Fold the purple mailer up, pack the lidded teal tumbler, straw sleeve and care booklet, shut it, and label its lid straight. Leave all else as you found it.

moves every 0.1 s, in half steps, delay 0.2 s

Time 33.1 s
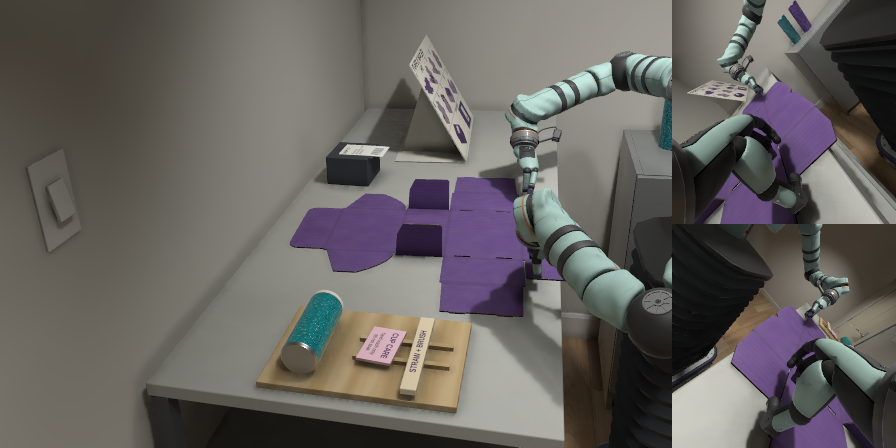C525 R598662625498599486481486403030t513510591i513569591m505537563e667604678 L581662541503599514481514403031t513490591i513431591m505463562e596629444

R499498482 L505498513
R499496482 L507498515
Rt500499500 L504498509
R501494494 L503494504
R501484494t499502499 L503484504
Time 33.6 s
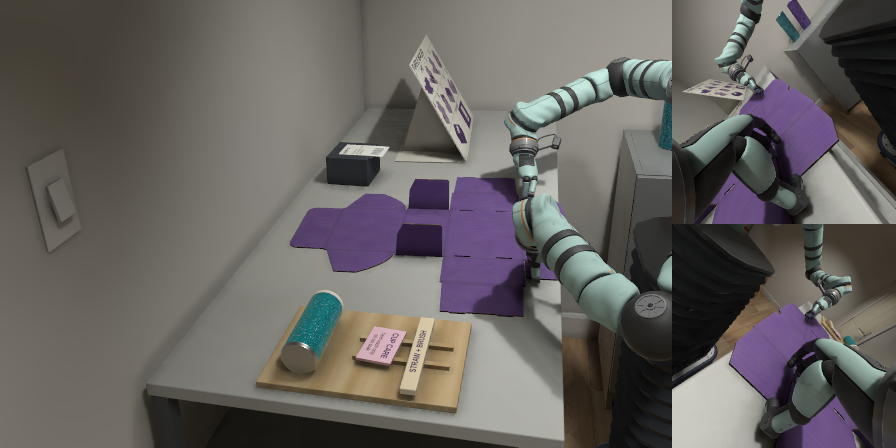C525 R597664622498599487481487403032t513508591i513569591m505537563e665607678 L581664544502599513481513403033t513492591i513431591m505463562e596632447

R501472494 L503472506t499497499
R502460487t499504499 L506462509e486488511
R501454482 L507454515t499496498e481486516
R497454472t499505498 L509452525t499495498e474484525
R495456462 L509456535t499495498
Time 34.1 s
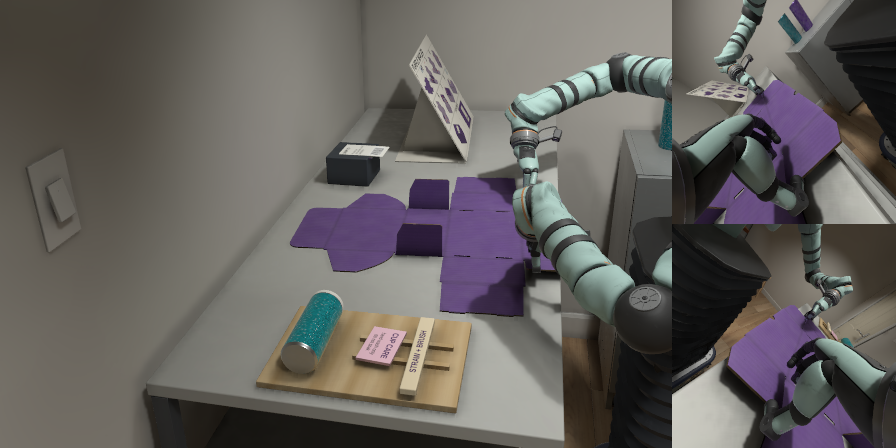C525 R597658620498599487481487403033t513507592i513569591m505537563e665604678 L582658545502599513481513403033t513493592i513431591m505463562e594630448

R494464454t499506498 L510466543t499495498
R490476449 L511476549t499495498
R490492449 L512492551
R491506451 L510506551
R491524461496500501500 L508524541t501501500
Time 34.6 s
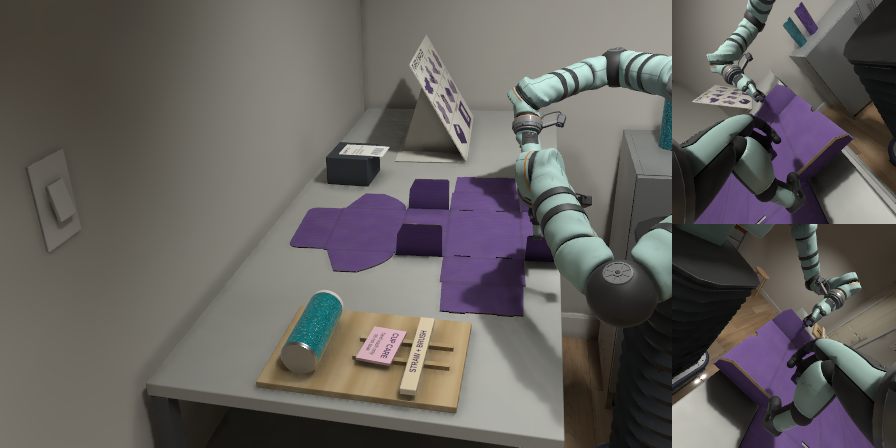C525 R595647610497599488481488403028t512512590i513569591m505537563e660601677 L584647555502599513481513403028t512488590i513431591m505463562e586625456

R492540469492500501500t502497501e484530491 L504540532506500497500t502504501
R495550474488500500500t502492502e492538491 L503550528509500496500t502509502
R493542473486500501500t502491501 L503544528516500497500t502509502
R497528472486500503500t501494501 L509530525516500499500t501506501
R501532473487500505500t500496500 L510532521514500497500
